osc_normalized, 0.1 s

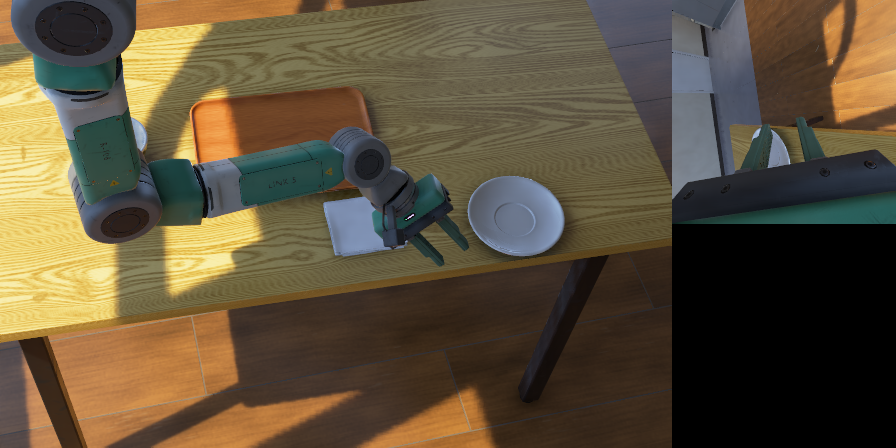R 466 10 103, 62 -31 -72, -78 -12 -61, 35. Base. Camera 75 -807 1438, 14 55 -82, 98 -18 5

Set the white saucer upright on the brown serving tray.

[0.035, 0.120, -0.024, 0.080, -0.071, 0.013, 0.61, 0.000, 0.000, 0.000]
